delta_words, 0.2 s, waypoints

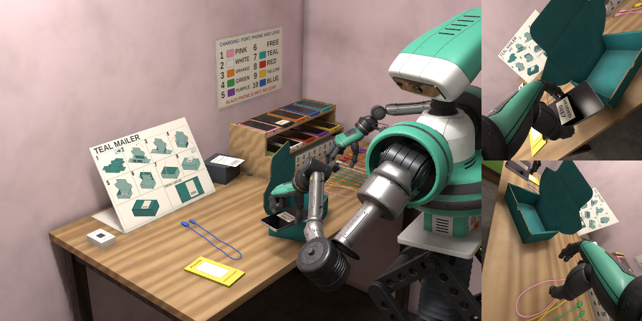R 343 789 1875, -12 99 8, -97 -10 -22, 63, tips 15 8 124, 24 85 125, 7 86 125, -10 40 66, -22 39 59. L 122 797 1510, -7 100 2, 67 6 -74, 69, tips 15 -7 124, 23 -90 125, 6 -91 125, -10 -43 56, -22 -41 51. Base. Camera 921, -1 38 93, 100 2 0

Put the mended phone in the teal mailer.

R right 0 tipaway 0 close 1t500500500i500500500m500500500r500500500l500500500 L right 30 down 2 away 48 ccw 8 close 15t501476498i500511500m500512499r500500500l500500500
